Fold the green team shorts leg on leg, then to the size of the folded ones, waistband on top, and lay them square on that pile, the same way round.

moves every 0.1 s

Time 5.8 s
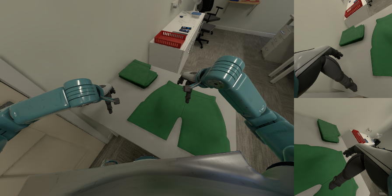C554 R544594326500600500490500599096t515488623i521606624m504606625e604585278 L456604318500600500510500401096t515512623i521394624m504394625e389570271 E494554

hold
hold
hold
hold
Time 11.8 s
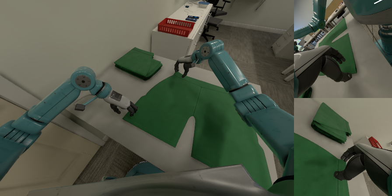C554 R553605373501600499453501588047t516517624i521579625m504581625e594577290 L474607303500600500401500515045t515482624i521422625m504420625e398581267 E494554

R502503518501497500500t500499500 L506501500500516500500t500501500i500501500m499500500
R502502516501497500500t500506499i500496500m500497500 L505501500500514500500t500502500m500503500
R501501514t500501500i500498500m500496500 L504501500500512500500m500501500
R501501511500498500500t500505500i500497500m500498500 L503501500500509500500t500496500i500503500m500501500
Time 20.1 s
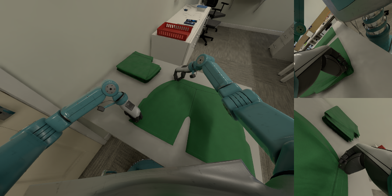C554 R557628382500600500433500574000t516545621i522557624m504555624e585577295 L483628304500600500409500542000t516456622i522444624m503448622e409587272 E494554

Rt504530482
Ri497477489
Rt504530482 Lm502507497
hold
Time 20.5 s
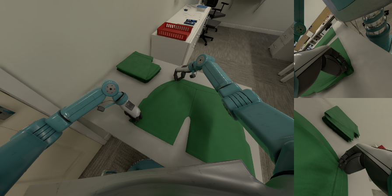C554 R557628382500600500433500574000t516545621i522557624m505553623e585577295 L483628304500600500409500542000t516456622i522444624m503449622e409587272 E494554

Rt504531482m500491496
Lt504467481i497524488
Lm500508496
R500501500i498476488 L500500500
R501499500m500490495 L500498499i497525488
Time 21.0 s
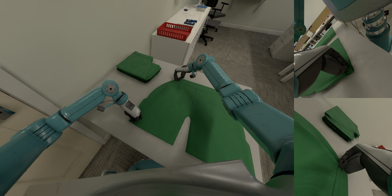C554 R557628382500600500433500574000t516546622i521557625m505553623e585577295 L483628304500600500409500542000t516456622i522444625m504448623e409587272 E494554

R501496499501501501500 L502494499
R502492499502502501500 L503489498
R503489498502502502500t505531481i498475488 L505485497i497525487
R503488498502502502500 L506483497t504466480m501509495
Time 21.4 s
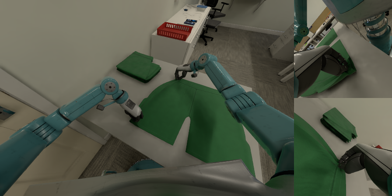C554 R558624381498600502435497576000t516545622i521557625m503552623e587578294 L484623303500600500409500542000t516456623i522444625m504449623e410586273 E494554

R504488497503502502500 L508482496
R505489497503503503500t505532481 L509481496500499500500
R506490496504504503500 L509481495
R506490496504504503500 L509483495500499500500
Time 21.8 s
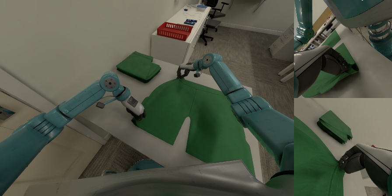C554 R560620380494600508439490578000t516546622i521557625m503553623e592580290 L488615301500600500409500541000t516456623i522444625m505448623e411584275 E494554

R507490496504504503500 L510483495m500509495
R507491496504504503500 L511483495500499500500
R508491496504505503500 L511484494500498500500
R508492495504505503500 L511484493
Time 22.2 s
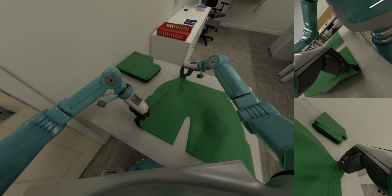C554 R563616378491599514444483581000t516546622i521557625m503553623e597582285 L492608299500600500408499539000t516456623i522444625m504449623e414583278 E494554

R509492495504504503500 L512484494499499500500
R509493496504504503500 L512484494499499500500
R509493496504504503500 L512485493500499500500
R508493495504504503500 L512485493500499499500
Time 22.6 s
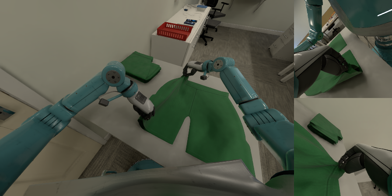C554 R566612376487597521450476583000t516546622i521557625m503553623e602583279 L498601296500600500407500538000t516456623i522444625m504449623e417581281 E494554

R508493495504504503500 L513485493500499499500
R508493495505504502500 L513485494500498500500
R508493495505504502500 L513486494
R508494495504504502500 L513486493500499500500
